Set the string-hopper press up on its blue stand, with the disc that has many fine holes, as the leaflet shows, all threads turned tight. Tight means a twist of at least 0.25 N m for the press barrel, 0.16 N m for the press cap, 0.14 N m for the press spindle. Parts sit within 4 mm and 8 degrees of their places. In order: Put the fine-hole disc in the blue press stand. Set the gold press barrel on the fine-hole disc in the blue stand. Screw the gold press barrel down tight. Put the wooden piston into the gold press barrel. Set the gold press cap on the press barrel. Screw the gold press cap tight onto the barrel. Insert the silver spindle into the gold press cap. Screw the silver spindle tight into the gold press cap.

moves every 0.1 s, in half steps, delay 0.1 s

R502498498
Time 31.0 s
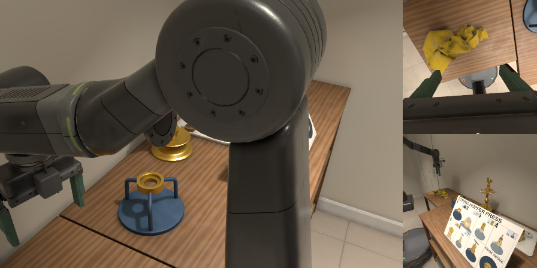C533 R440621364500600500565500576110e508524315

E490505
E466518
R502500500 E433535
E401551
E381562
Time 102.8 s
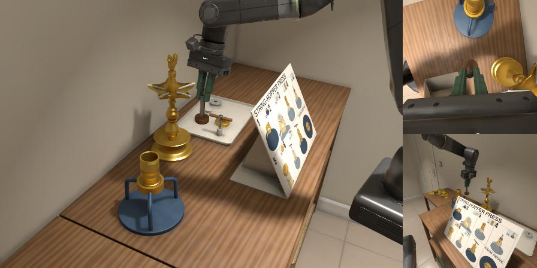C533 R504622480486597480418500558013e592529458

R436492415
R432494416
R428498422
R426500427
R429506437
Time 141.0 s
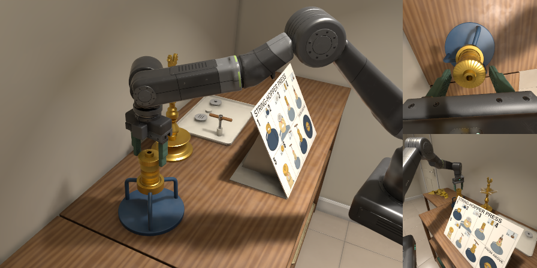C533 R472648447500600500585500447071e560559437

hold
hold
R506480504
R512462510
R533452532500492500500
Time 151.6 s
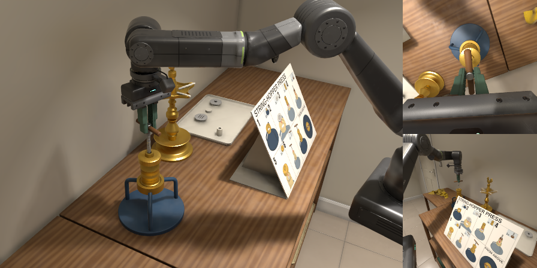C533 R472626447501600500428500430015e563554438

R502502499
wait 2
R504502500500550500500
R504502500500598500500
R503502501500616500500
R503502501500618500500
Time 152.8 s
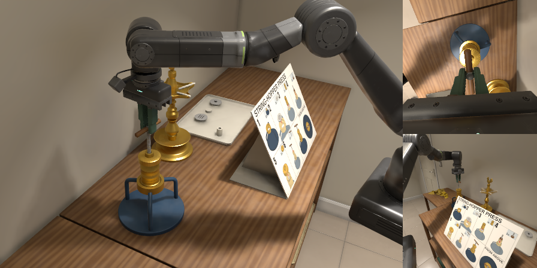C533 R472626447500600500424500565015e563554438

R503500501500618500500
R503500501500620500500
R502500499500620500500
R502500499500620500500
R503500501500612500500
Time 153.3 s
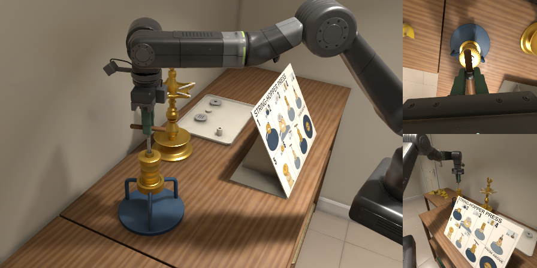C533 R472626447500600500524500597015e563554438

R503500501500570500500
hold
R503500501500504500500
hold
R503500501500500500540
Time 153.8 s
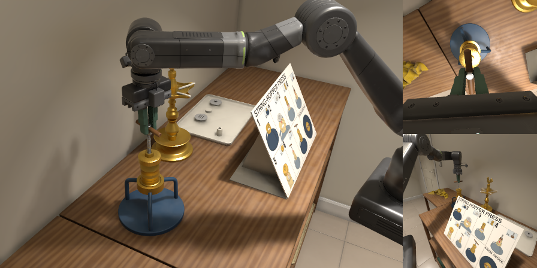C533 R472626447500600500570500571015e563554438

R503500501500500500540
R503500501500500500540
R503500501500500500540
R504500500500500500540
R504498500500500500540
R504496499500500500533
hold
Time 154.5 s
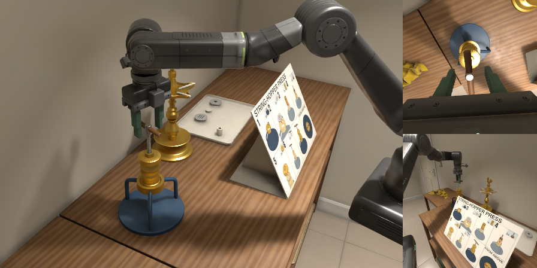C533 R472627447500600500570500571055e563554438

hold
hold
R504498505
R502496529500498500500
R503492554500496500500
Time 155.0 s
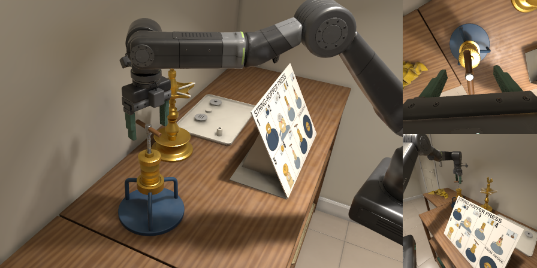C533 R472627448500600500570500571088e563554438

R507494559500496500500
R512496549501496502500
R522498541501496502500
R530498534500496500500
R538498527500496500500
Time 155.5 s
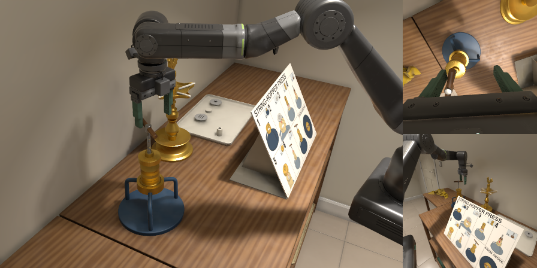C533 R475626462500600500567500574088e565552444

R542498514500494500500
R545498500500494500500
R543498488500496500500
R536498476500496500500
R528498466500494500500
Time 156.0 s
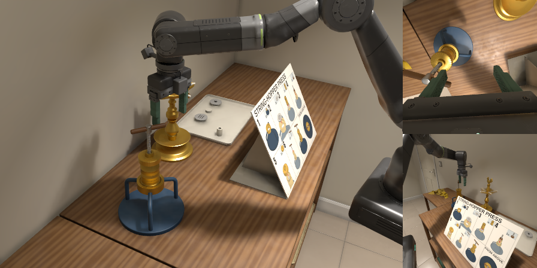C533 R485626463500600500564500577088e572543445

R515500460500494500500
R502500459500496500500
R490500461499496498500
R479498465499494498500
R469498473500494500500
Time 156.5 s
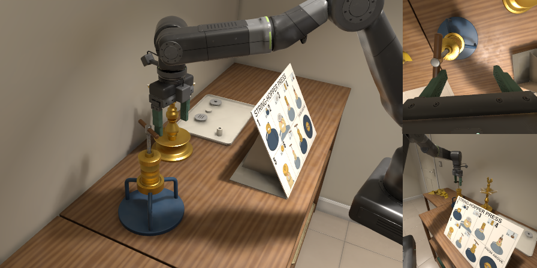C533 R485627452500600500561500580087e574542441

R462500484501494502500
R460500500498494501500
R460498513498496501500
R465498526501496502500
R472500534501496502500
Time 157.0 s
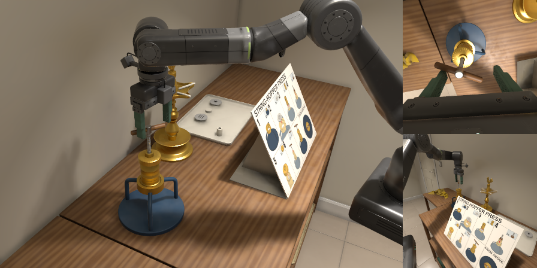C533 R474627451500600500556500583088e566551440

R485500540500496500500
R497498544500496500500
R510498543500496500500
R520498537501496502500
R533498530501496502500
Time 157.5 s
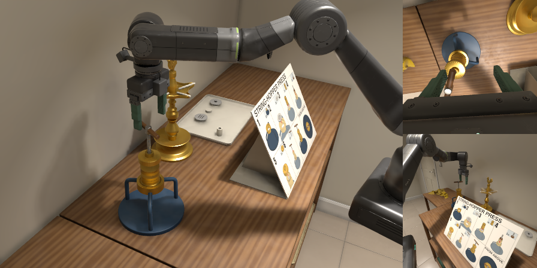C533 R472627462500600500553500585088e562555444

R540498521500494500500
R543498507
R543498495500496500500
R541498483500494500500
R533498473500494500500
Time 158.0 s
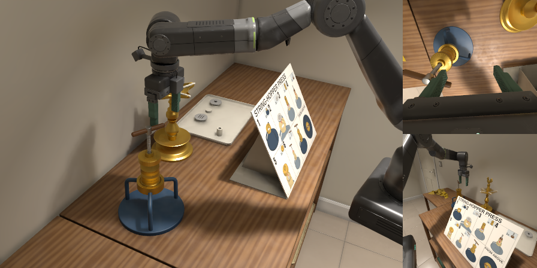C533 R482627465500600500549500587088e570546446

R521498464500496500500
R510498458500496500500
R497500458500494500500
R485500461500494500500
R474500469500494500500
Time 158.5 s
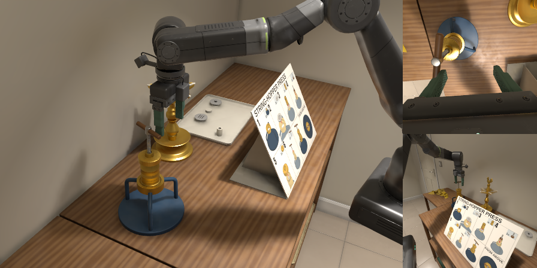C533 R484628455500600500545500589088e573543442

R464498479
R460500491500496500500
R458500503498494501500
R461498517
R468498529500496500500
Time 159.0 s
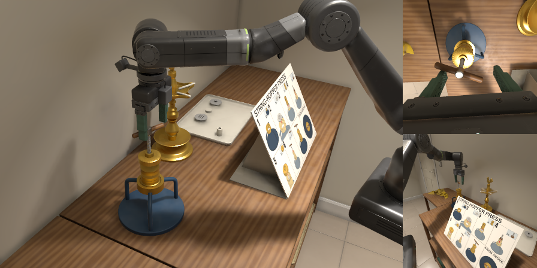C533 R473628451500600500540500592088e565552440

R479498536500496500500
R488500541501496502500
R502498544501496502500
R515498541500496500500
R527498537500494500500
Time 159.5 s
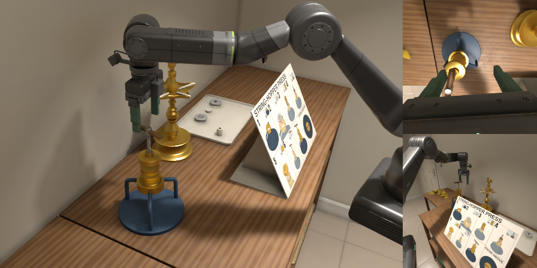C533 R469628462500600500537500593088e560558444

R534498528
R542498514500496500500
R544498503500494500500
R543498488
R538498477500496500500
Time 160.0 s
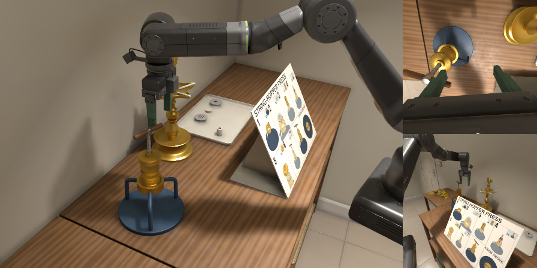C533 R479628466500600500532500595088e566550447

R529498468500494500500
R518498461500494500500
R504500458500494500500
R491500459500496500500
R480500463500496500500
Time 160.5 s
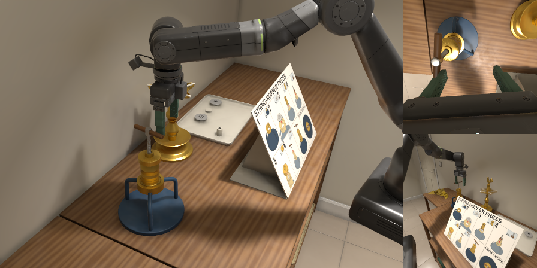C533 R483628457500600500528500596088e571544443

R470500471500494500500
R464498484500494500500
R460498496500496500500
R459498509498496501500
R463500520498496501500
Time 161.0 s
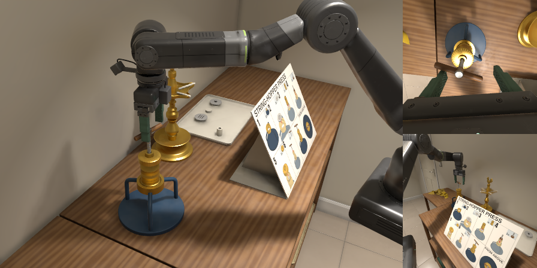C533 R473629452500600500524500597088e564552440

R471500532501496502500
R482498532501496502500
R504496500500496500500
R521498464500494500500
R527496452501494502500
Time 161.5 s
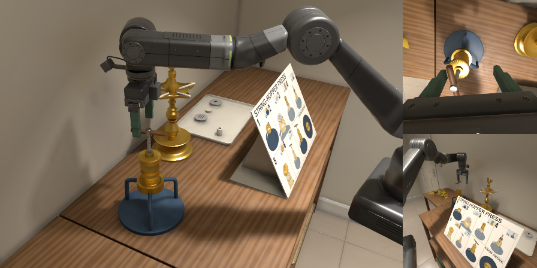C533 R468629455500600500519500598088e559560442

R522496462501496502500
R515498477
R510500488
hold
hold
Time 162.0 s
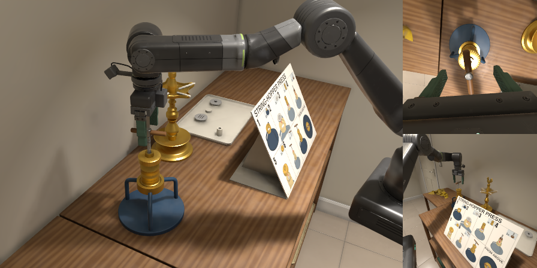C533 R472629448500600500517500599088e563554438

hold
R502498499500500500460
R504498499500500500460
R504498499500500500460
R504496500500500500460
R503498501500500500460
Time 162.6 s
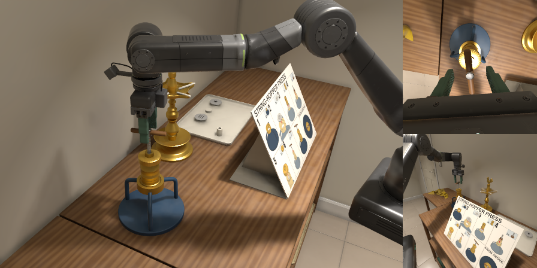C533 R472629447500600500517500599050e563554438

R503498501500500500460
hold
hold
hold
hold
R503498501500506500500
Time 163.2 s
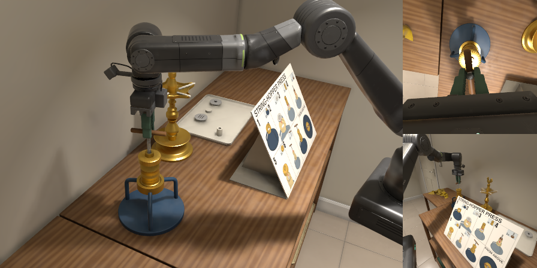C533 R472629447500600500517500599015e563554438

R503498501500538500500
R504498500500570500500
R504498500500576500500
R503498501500568500500
R503498501500554500500
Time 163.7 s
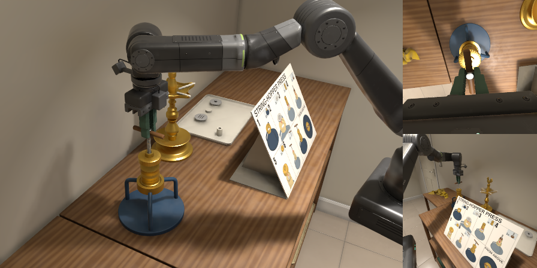C533 R472629447500600500555500584015e563554438

R503498501500542500500
R503498501501532502500
R503498501501526502500
R503498501500520500500
R503498501500516500500
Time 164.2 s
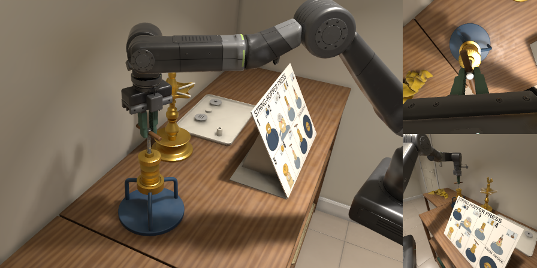C533 R472629447500600500582500558015e563554438

R504498500500514500500
R504498500500514500500
hold
hold
R504498500500506500525
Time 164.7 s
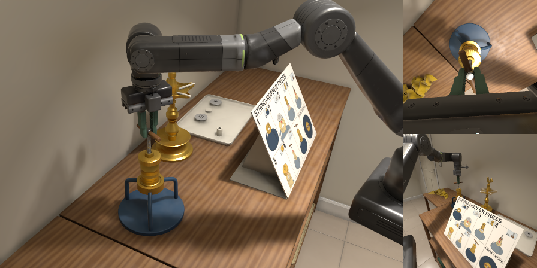C533 R472629447500600500587500550016e563554438

hold
hold
R503498501500504500500
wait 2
R504498499
hold
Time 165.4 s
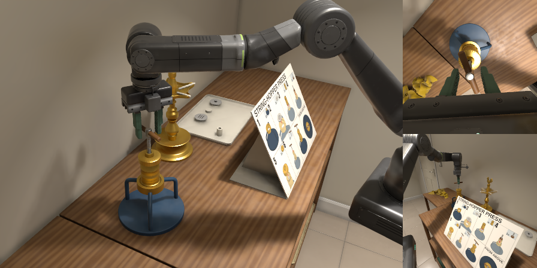C533 R472629447500600500588500548041e563555438

hold
hold
R503484501
R504468500
R511450500
R526438501
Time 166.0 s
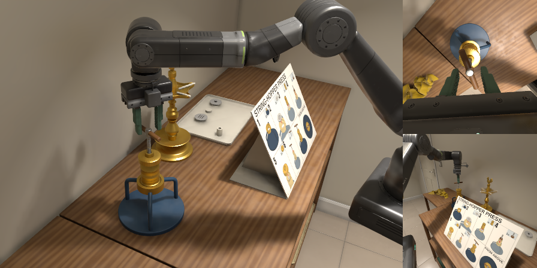C533 R472625447500600500588500548041e564554438

R565440503
R603450508
R608462509
R586478506
R548492503
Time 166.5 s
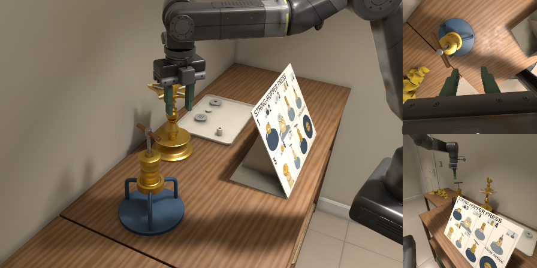C533 R493612449499600500588500548041e581535439

R522496500
R509498501
hold
hold
hold
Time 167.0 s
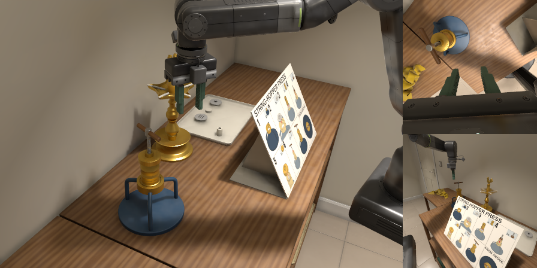C533 R497612449500600500588500548041e587531439

hold
hold
hold
hold
hold
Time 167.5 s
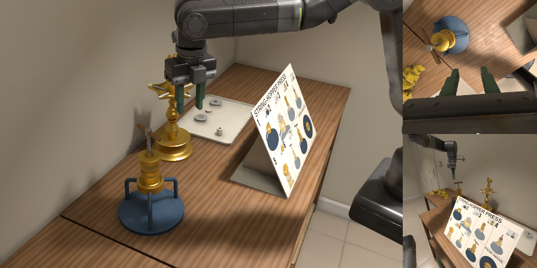C533 R497612449500600500588500548041e587531439

hold
hold
hold
hold
hold
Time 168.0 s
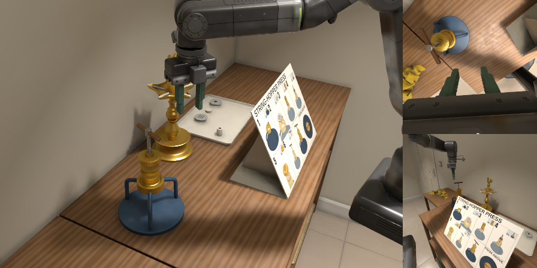C533 R497612449500600500588500548041e587531439

done
